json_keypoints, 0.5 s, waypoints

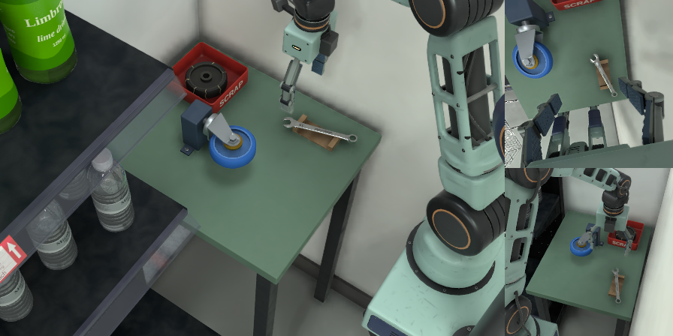R 434 -176 192, 0 0 -100, 3 -100 0, 109. Camera 5 673 1287, 30 -47 -83, -83 -56 2
{"arm": {"points": [433.6, -175.7, 312.1, 431.9, -110.9, 192.2, 435.8, -240.2, 192.0]}}

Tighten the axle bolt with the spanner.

{"arm": {"points": [436.7, -170.7, 325.0, 436.7, -105.4, 205.1, 437.2, -235.4, 204.9]}}
